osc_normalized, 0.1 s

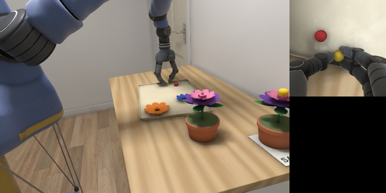R 700 -332 31, -1 0 -100, -78 62 1, 12, tips 0 -19 176, 15 16 178, -15 16 178. Camera -221 -896 400, 72 57 -39, 58 -80 -11

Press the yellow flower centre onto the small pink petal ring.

[-0.017, -0.010, 0.067, 0.000, 0.000, 0.000, 1.00, 0.000, 0.000, 0.000, 0.000, 0.000, 0.000, 0.000, 0.000, 0.000]
